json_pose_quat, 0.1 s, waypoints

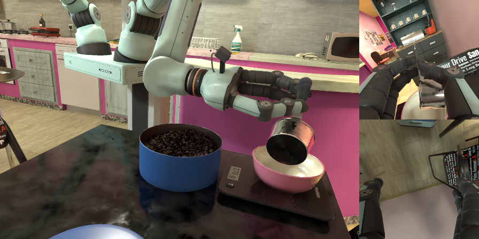R 659 62 977, 0 0 -100, 0 100 0, 152, tips 0 -92 177, 15 90 178, -15 90 178. L 293 930 965, -27 96 -5, 91 24 -33, 0, tips 0 8 176, 15 -11 177, -15 -9 178. Camera 760 1061 1074, -71 -62 -33, -67 74 6
{"right": {"position": [0.659, 0.062, 0.977], "rotation": [0.000, 0.000, 1.000, 0.000], "gripper": 0.152, "thumb": [0.000, -0.092, 0.177], "index": [0.015, 0.090, 0.178], "middle": [-0.015, 0.090, 0.178]}, "left": {"position": [0.293, 0.930, 0.965], "rotation": [0.610, -0.528, -0.496, -0.319], "gripper": 0.000, "thumb": [0.000, 0.008, 0.176], "index": [0.015, -0.011, 0.177], "middle": [-0.015, -0.009, 0.178]}}

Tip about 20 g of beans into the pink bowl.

{"right": {"position": [0.659, 0.063, 0.977]}, "left": {"position": [0.289, 0.929, 0.964], "rotation": [0.601, -0.515, -0.510, -0.337], "thumb": [0.000, -0.019, 0.161], "index": [0.015, 0.014, 0.164], "middle": [-0.015, 0.013, 0.167]}}
